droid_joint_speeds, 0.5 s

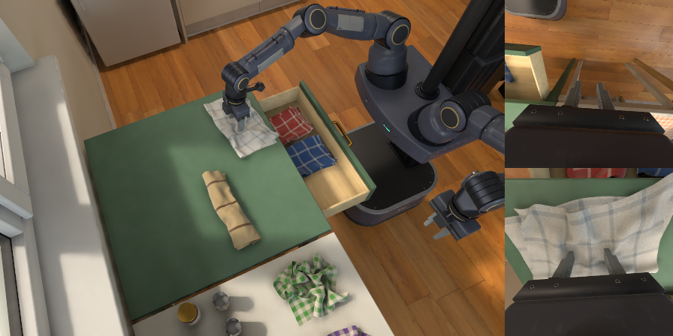R joints 1 68 25 35 -44 81 11, 690 -158 818, 7 0 -100, -9 100 0, 56. L joints 91 52 111 94 110 -102 -170, 373 471 932, 11 -1 -99, 0 100 -1, 30. Torso joints 403. Base. Camera 920 570 1867, -17 -45 -88, -91 41 -3

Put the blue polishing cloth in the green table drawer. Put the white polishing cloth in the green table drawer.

[0.00, 0.01, 0.00, -0.02, 0.00, 0.00, -0.01, 0.49, 0.00, 0.00, 0.00, 0.00, 0.00, 0.00, 0.00, 0.73, 0.000, 0.000, 0.000, 0.000]
